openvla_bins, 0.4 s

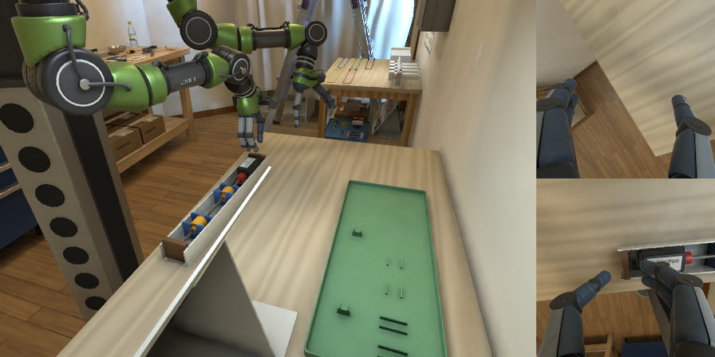R -35 -103 909, 13 87 47, -37 48 -79, 41, tips 0 -29 146, 12 28 147, -12 29 146. L 153 -214 1057, 32 85 41, -80 48 -36, 126, tips 0 75 145, 12 -74 147, -12 -74 147. Base. Camera 454, -2 -86 -50

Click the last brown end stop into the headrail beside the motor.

110 98 87 128 128 128 82 128 128 128 128 128 128 128 128 128 128 128 128 128 128 128 255 128 128 128 128 128 128 128 128 128 128 128 128
